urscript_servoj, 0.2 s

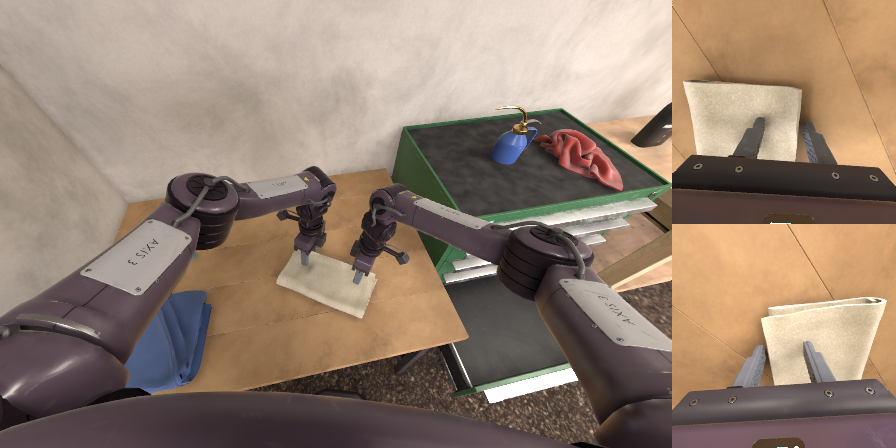R joints 66 12 -91 58 -70 -7 62, 501 -28 807, -10 14 -99, -94 30 14, 48. L joints 75 5 -117 41 -69 11 23, 552 134 798, -12 9 -99, 94 -30 -14, 48. Torso joints 801. Base. Head 6 52. Camera 133 7 1505, 61 6 -79, 10 -100 0
servoj([1.1437, 0.2085, -1.5871, 1.0201, -1.2273, -0.1287, 1.0778]) # right
rq_move(144) # right
servoj([1.3148, 0.0793, -2.0443, 0.7130, -1.1975, 0.1923, 0.4019]) # left
rq_move(144) # left
set_torso([0.801])
set_base([0.000, 0.000, 0.0000])
set_head([0.0983, 0.9003])

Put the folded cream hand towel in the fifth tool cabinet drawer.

servoj([1.1418, 0.2065, -1.5884, 1.0155, -1.2250, -0.1283, 1.0754]) # right
servoj([1.3084, 0.0779, -2.0460, 0.7084, -1.1920, 0.1904, 0.4017]) # left
set_head([0.1001, 0.8998])
